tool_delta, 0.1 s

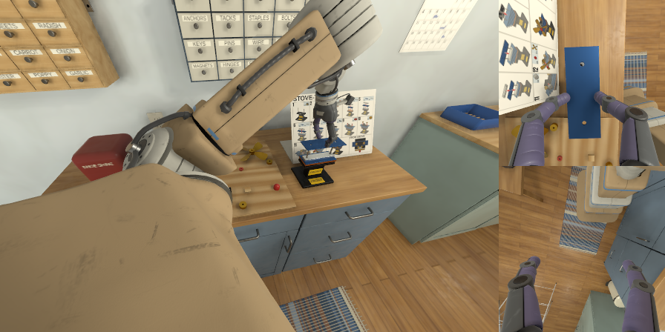R 327 265 -132, 0 100 0, -42 0 91, 126, tips 0 -74 146, 0 74 147. L 263 331 505, 25 97 6, 23 1 -97, 37, tips 0 28 145, 0 -26 146. Base. Head 65 42. Camera 520, 0 67 74, 100 0 0

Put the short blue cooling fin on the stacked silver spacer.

R500500500i500500500 L499499500500500500485t500487496i500520494 B500500500
